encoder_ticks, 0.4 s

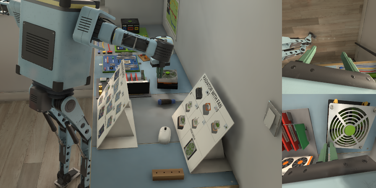R joints 73 69 -79 106 -107 74 168, 408 -391 79, 1 1 -100, 77 -64 0, 8. L joints 118 103 -96 142 -88 97 -28, 241 419 263, 0 1 -100, 91 41 1, 82. Torso joints 487. Base. Camera -1086 -1296 1021, 70 49 -53, 58 -81 2
2874,2831,1147,3253,836,2893,3957,8,3386,3225,955,3659,1052,3148,1734,82,487,0,0,2048

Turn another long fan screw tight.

2907,2834,1109,3253,845,2881,3497,23,3387,3226,957,3659,1054,3150,1734,82,487,0,0,2048
